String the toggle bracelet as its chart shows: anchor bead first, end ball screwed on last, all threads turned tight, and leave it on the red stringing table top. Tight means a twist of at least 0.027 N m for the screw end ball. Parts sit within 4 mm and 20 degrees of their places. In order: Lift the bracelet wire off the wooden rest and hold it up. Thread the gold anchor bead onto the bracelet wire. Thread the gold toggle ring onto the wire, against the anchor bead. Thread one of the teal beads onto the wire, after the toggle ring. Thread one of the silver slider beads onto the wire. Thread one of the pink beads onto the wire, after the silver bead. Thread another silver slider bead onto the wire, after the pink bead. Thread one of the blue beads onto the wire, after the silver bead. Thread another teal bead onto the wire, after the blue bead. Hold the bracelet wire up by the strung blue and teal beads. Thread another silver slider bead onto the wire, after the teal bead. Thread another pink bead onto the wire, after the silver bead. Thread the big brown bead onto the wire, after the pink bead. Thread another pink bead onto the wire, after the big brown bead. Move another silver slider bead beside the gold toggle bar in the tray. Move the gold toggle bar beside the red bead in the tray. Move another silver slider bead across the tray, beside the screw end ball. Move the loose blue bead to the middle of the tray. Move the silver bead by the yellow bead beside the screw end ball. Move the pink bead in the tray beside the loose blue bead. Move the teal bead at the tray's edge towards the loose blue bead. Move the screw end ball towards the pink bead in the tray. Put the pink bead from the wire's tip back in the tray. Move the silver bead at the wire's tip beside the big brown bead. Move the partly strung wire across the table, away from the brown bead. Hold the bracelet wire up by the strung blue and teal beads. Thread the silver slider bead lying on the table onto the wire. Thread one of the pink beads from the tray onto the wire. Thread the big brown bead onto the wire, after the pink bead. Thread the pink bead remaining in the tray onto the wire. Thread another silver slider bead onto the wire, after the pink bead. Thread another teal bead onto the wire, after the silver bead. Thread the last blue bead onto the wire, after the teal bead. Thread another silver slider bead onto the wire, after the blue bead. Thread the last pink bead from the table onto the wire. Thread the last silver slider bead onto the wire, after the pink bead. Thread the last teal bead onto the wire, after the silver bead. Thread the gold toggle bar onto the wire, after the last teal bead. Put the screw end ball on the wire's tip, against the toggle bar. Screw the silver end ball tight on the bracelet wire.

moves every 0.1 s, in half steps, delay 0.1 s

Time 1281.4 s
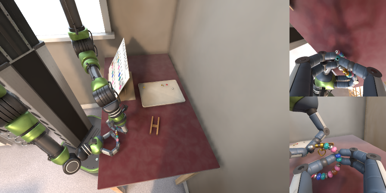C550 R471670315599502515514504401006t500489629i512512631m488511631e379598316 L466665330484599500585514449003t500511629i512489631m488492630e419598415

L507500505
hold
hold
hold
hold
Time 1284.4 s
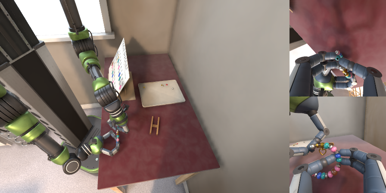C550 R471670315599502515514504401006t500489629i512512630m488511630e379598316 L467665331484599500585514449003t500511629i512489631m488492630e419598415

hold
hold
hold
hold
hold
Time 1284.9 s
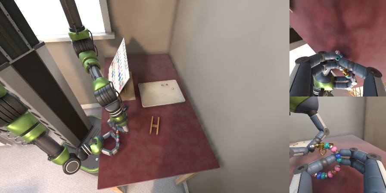C550 R471670315599502515514504401006t500489629i512512630m488511630e379598316 L467665331484599500585514449003t500511629i512489631m488492630e419598415

hold
hold
hold
hold
hold
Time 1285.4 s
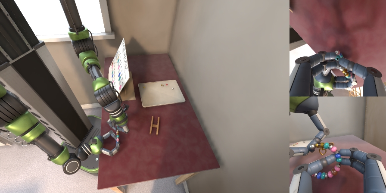C550 R471670315599502515514504401006t500489629i512512630m488511630e379598316 L467665331484599500585514449003t500511629i512489631m488492630e419598415

hold
hold
hold
hold
hold
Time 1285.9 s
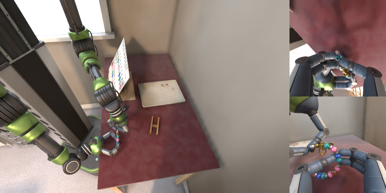C550 R471670315599502515514504401006t500489629i512512630m488511630e379598316 L467665331484599500585514449003t500511629i512489631m488492630e419598415

hold
hold
hold
hold
hold
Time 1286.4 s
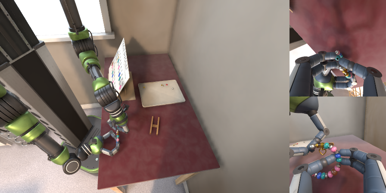C550 R471670315599502515514504401006t500489629i512512630m488511630e379598316 L467665331484599500585514449003t500511629i512489631m488492630e419598415

hold
hold
hold
hold
hold
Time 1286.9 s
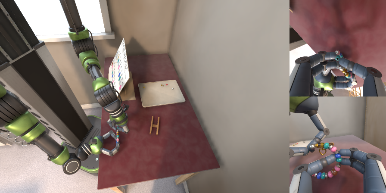C550 R471670315599502515514504401006t500489629i512512630m488511630e379598316 L467665331484599500585514449003t500511629i512489631m488492630e419598415

hold
hold
hold
hold
R498498501499500498500 L500498500500500497500
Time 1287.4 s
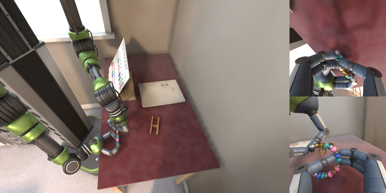C550 R471670315599502515514504401006t500489629i512512630m488511630e379598316 L467665331484599500585514449003t500511629i512489631m488492630e419598415

R498496501500502497500 L500496500499502496500
R500494500501504494500 L500494500501504494500
R500492500501506492500 L498492501501506492500
R500492500501506489500i500496499 L500490500501508489500
R498490501502508486500 L501490502502508486500
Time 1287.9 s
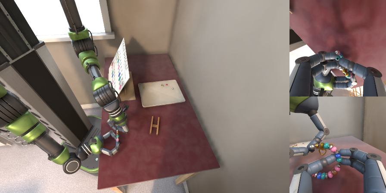C550 R471669315599499513513504401006t500489629i512512630m488511630e380598315 L467665331486599500584512447003t500511629i512489631m488492630e419598415

R498490501503508485500 L501488502502508486500
R498490501502510486500 L501488502502508483500
R498492501502510486500 L498490501502508486500
R498492501500508487500 L498494501502508486500
R500494503501506489500 L498496501501506489500
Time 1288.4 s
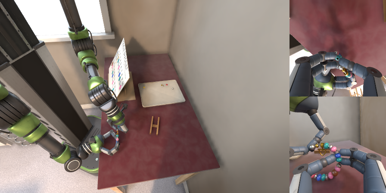C550 R471668314599489507507505400006t500489629i512512631m488511630e383598314 L468663330497600502582504443003t500511629i512489632m488492630e418598417

R500496503501504492500 L500498503501506492500
hold
hold
L501500502
L503500503
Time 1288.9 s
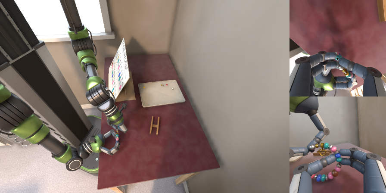C550 R471667315599485504505505400006t500489629i512512631m488511630e387597311 L468663331501600503580501440003t500511629i512489632m488492630e417598418

L505500503
L507500505
hold
hold
hold
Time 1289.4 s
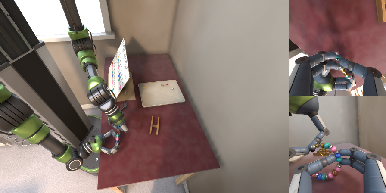C550 R471667315599485504505505400006t500489629i512512631m488511630e387597311 L469663331501600503580501440003t500511629i512489632m488492630e417598418

hold
L498498501
hold
hold
hold
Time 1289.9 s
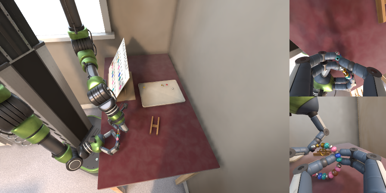C550 R471667315599485504505505400006t500489629i512512631m488511630e387597311 L469663331501600503580501440003t500511629i512489632m488492630e417598418

hold
hold
hold
hold
hold
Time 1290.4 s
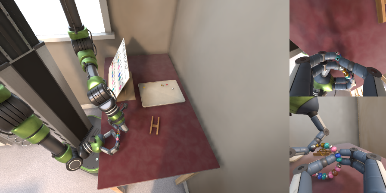C550 R471667315599485504505505400006t500489629i512512631m488511630e387597311 L469663331501600503580501440003t500511629i512489632m488492630e417598418

hold
hold
hold
hold
hold
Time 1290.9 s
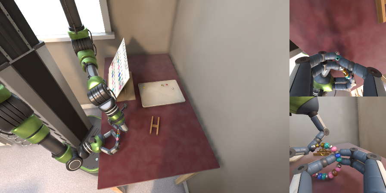C550 R471667315599485504505505400006t500489629i512512631m488511630e387597311 L469663331501600503580501440003t500511629i512489632m488492630e417598418

hold
hold
Rt500502499i500495497
hold
hold
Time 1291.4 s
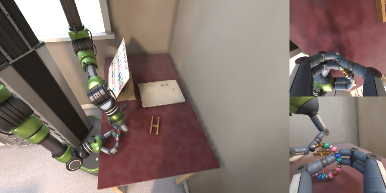C550 R471667315599485504505505400006t500489629i512512631m488511630e387597311 L469663331501600503580501440003t500511629i512489632m488492630e417598418

hold
hold
hold
hold
hold
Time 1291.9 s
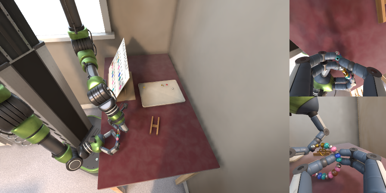C550 R471667315599485504505505400006t500488629i512512630m488511630e387597311 L469663331501600503580501440003t500511629i512489632m488492630e417598418

hold
hold
hold
hold
hold
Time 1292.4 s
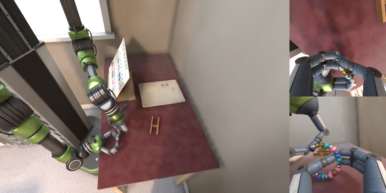C550 R471667315599485504505505400006t500488629i512512630m488511630e387597311 L469663331501600503580501440003t500511629i512489632m488492630e417598418

hold
hold
hold
hold
hold
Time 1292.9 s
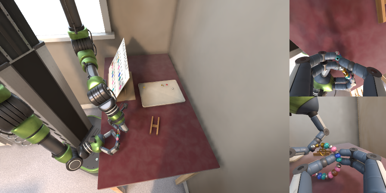C550 R471667315599485504505505400006t500488629i512512630m488511630e387597311 L469663331501600503580501440003t500511629i512489632m488492630e417598418

hold
hold
hold
hold
hold
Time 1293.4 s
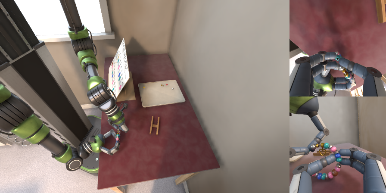C550 R471667315599485504505505400006t500488629i512512630m488511630e387597311 L469663331501600503580501440003t500511629i512489632m488492630e417598418

hold
hold
hold
hold
hold
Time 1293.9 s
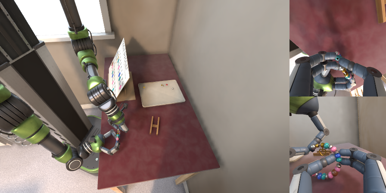C550 R471667315599485504505505400006t500488629i512512630m488511630e387597311 L469663331501600503580501440003t500511629i512489632m488492630e417598418

hold
hold
hold
hold
hold
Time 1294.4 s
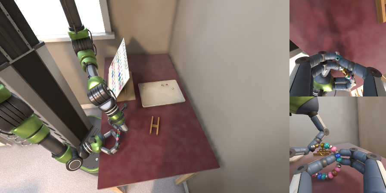C550 R471667315599485504505505400006t500488629i512512630m488511630e387597311 L469663331501600503580501440003t500511629i512489632m488492630e417598418

hold
hold
hold
hold
hold
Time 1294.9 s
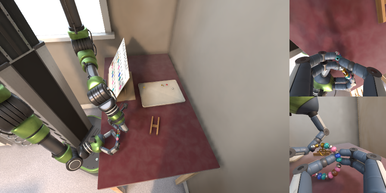C550 R471667315599485504505505400006t500488629i512512630m488511630e387597311 L469663331501600503580501440003t500511629i512489632m488492630e417598418

hold
hold
hold
hold
hold
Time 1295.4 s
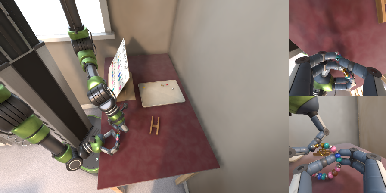C550 R471667315599485504505505400006t500488629i512512630m488511630e387597311 L469663331501600503580501440003t500511629i512489632m488492630e417598418

hold
hold
hold
hold
hold
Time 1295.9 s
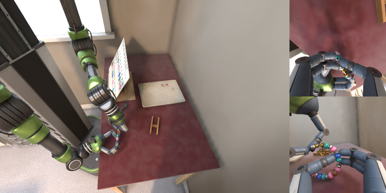C550 R471667315599485504505505400006t500488629i512512630m488511630e387597311 L469663331501600503580501440003t500511629i512489632m488492630e417598418

hold
hold
hold
hold
hold
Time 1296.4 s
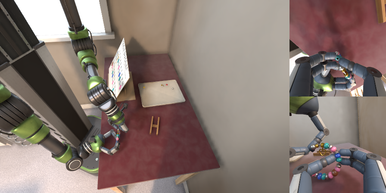C550 R471667315599485504505505400006t500488629i512512630m488511630e387597311 L469663331501600503580501440003t500511629i512489632m488492630e417598418

hold
hold
hold
hold
hold
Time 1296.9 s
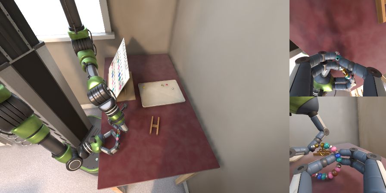C550 R471667315599485504505505400006t500488629i512512630m488511630e387597311 L469663331501600503580501440003t500511629i512489632m488492630e417598418

hold
hold
hold
hold
hold
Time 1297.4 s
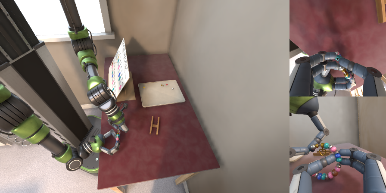C550 R471667315599485504505505400006t500488629i512512630m488511630e387597311 L469663331501600503580501440003t500511629i512489632m488492630e417598418

L498500501497500500500
L497502503494502499500
L497504503492504499500
L495506504490506500500
L495508504489506499500
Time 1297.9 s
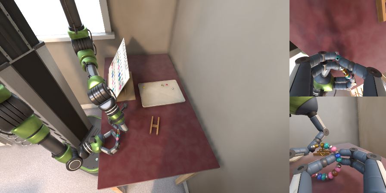C550 R471667315599485504505505400006t500488629i512512630m488511630e387597311 L469663331501600500579499439003t500511629i512489632m488492630e417598419

L495510507486508498500
L497510505486508498500
L495510504484508500500
L494510505484508500500
L494510505486508498500
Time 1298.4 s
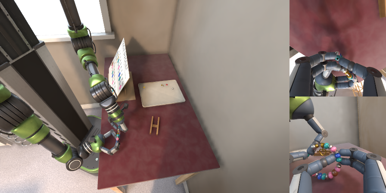C550 R471667315599485504505505400006t500488629i512512630m488511630e387597311 L469665332501600492576493436003t500511629i512489632m488492630e415598423

L495508504486508498500
L497508505488506497500
L497506505489506499500
L497506503492504499500
L497504503493504501500
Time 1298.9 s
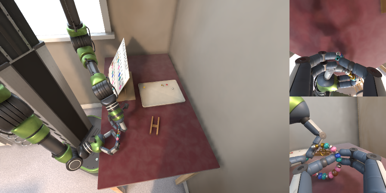C550 R471667315599485504505505400006t500488629i512512630m488511630e387597311 L468667332502599483573487433003t500511629i512489632m488492630e412598427

hold
hold
hold
hold
hold
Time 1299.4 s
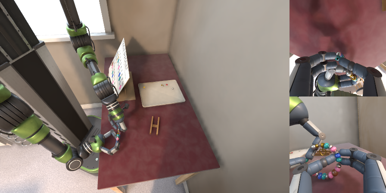C550 R471667315599485504505505400006t500488629i512512630m488511630e387597311 L468667332501598481572486432003t500511629i512489632m488492630e412597428

hold
hold
hold
hold
hold
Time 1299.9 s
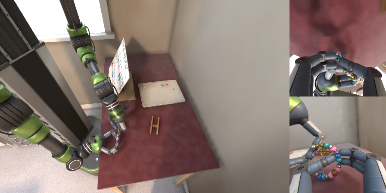C550 R471667315599485504505505400006t500488629i512512630m488511630e387597311 L468667332501598481572486432003t500511629i512489632m488492630e412597428

hold
hold
hold
hold
hold
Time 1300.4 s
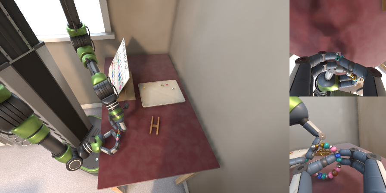C550 R471667315599485504505505400006t500488629i512512630m488511630e387597311 L468667332501598481572486432003t500511629i512489632m488492630e412597428

hold
hold
hold
hold
hold
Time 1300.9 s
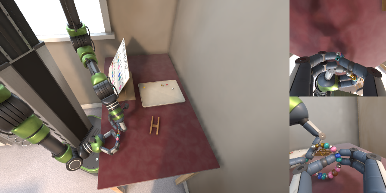C550 R471667315599485504505505400006t500488629i512512630m488511630e387597311 L468667332501598481572486432003t500511629i512489632m488492630e412597428

hold
hold
hold
hold
hold
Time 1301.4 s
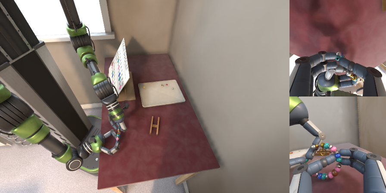C550 R471667315599485504505505400006t500488629i512512630m488511630e387597311 L468667332501598481572486432003t500511629i512489632m488492630e412597428

hold
hold
hold
hold
hold
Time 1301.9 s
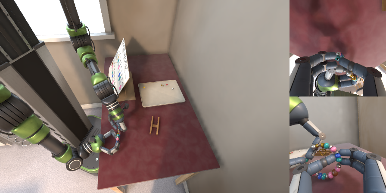C550 R471667315599485504505505400006t500488629i512512630m488511630e387597311 L468667332501598481572486432003t500511629i512489632m488492630e412597428

hold
hold
hold
hold
hold
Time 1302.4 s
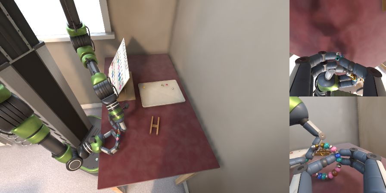C550 R471667315599485504505505400006t500488629i512512630m488511630e387597311 L468667332501598481572486432003t500511629i512489632m488492630e412597428

hold
hold
hold
hold
hold
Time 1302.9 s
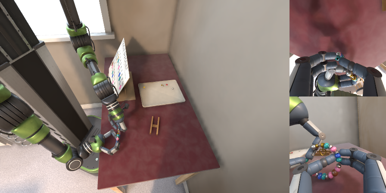C550 R471667315599485504505505400006t500488629i512512630m488511630e387597311 L468667332501598481572486432003t500511629i512489632m488492630e412597428

hold
hold
hold
hold
hold
